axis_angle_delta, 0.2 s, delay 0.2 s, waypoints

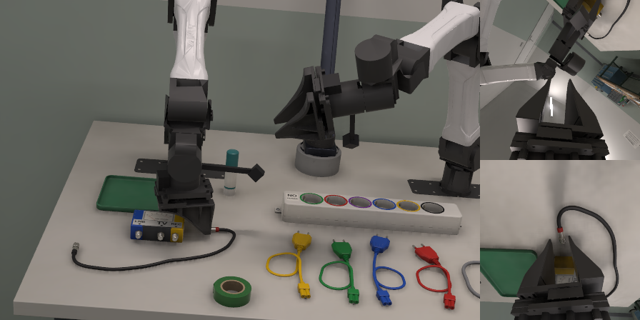R 319 -237 14, -3 2 -100, 97 22 -2, 30. L 350 -120 235, -6 -96 -28, 91 7 -41, 30. Camera 1625 -232 762, -91 3 -42, 0 100 8

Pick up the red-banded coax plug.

right position: 0.5 0.1 -0.2; rotation: 0.39 -0.87 -0.30 1.2; gripper: 0.0
left position: 0.0 0.0 0.0; rotation: 0.78 0.50 0.38 0.9
